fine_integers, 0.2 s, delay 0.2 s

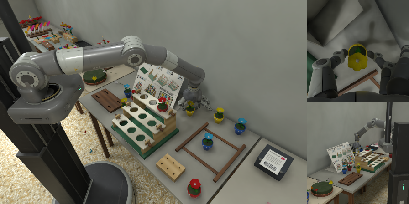R 715 328 61, -2 16 -99, 100 9 0, 54, tips 0 -41 176, 30 122 159, 0 37 178, -30 122 159. Base. Camera 583 -584 856, -9 77 -63, 100 7 -6
71486,32759,6102,-20321,-22308,-1625,5450,0,-4103,17593,3034,12194,15929,0,3677,17800,-3034,12211,15911,0,0,0

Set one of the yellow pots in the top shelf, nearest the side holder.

71494,32781,6917,-20321,-22307,-1627,3885,0,-3240,17417,3034,10996,16865,0,2549,17539,-3034,10989,16875,0,0,2
